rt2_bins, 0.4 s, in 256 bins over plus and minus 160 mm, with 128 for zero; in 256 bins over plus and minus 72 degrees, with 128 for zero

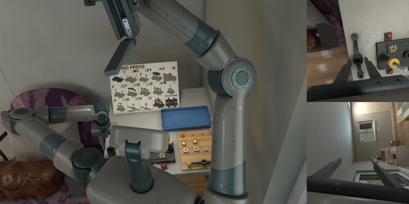R -2 -6 1904, -93 -35 9, 1 -25 -97, 128. L 398 468 935, 0 0 -100, 53 -85 0, 52. Base. Camera -316 -307 2119, 63 41 -66, 49 -87 -7

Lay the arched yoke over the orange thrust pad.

0 128 128 128 128 128 128 0 128 128 124 128 128 128 152 128 128 128
